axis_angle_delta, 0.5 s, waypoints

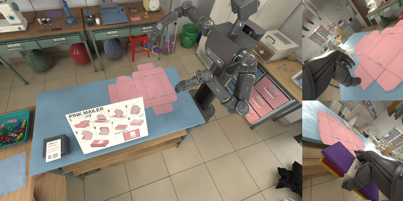R 426 -444 900, 11 8 -99, 81 57 13, 51, tips 13 4 104, 18 68 106, 4 68 105, -10 68 102, -23 70 92. L 499 118 991, 19 -7 -98, -92 33 -20, 37, tips 13 -15 105, 18 -64 105, 3 -64 105, -10 -65 102, -23 -67 91. Base. Camera 987 546 1777, -28 -46 -84, -89 44 6

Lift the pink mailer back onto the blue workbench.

right position: 0.0 0.1 0.0; gripper: 3.6; thumb: 0.0 1.9 -0.1; index: 0.0 -1.0 -0.1; middle: -0.1 -0.4 -0.1; ring: 0.0 -0.4 -0.1
left position: 0.0 0.0 0.0; rotation: -0.46 0.87 0.16 0.1; gripper: 3.8; thumb: 0.0 0.0 0.0; middle: 0.0 0.0 0.0; little: 0.0 0.0 0.1
base: -0.1 0.2 0.8
